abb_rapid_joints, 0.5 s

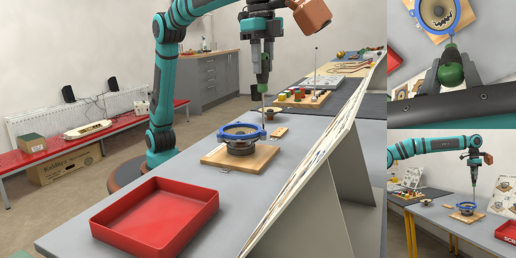R joints 5 20 66 0 93 -7, 851 -76 263, 2 -1 -100, -3 100 -1, 31. Camera 1368 -647 346, -80 53 -30, 57 82 -8
MoveAbsJ [5.4,19.8,65.9,-0.3,93.1,-7.2], vmax, fine, tool0;
g_MoveTo 31.3;

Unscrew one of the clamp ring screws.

MoveAbsJ [5.4,20.0,66.2,0.2,93.6,-77.6], vmax, fine, tool0;
g_MoveTo 21.6;
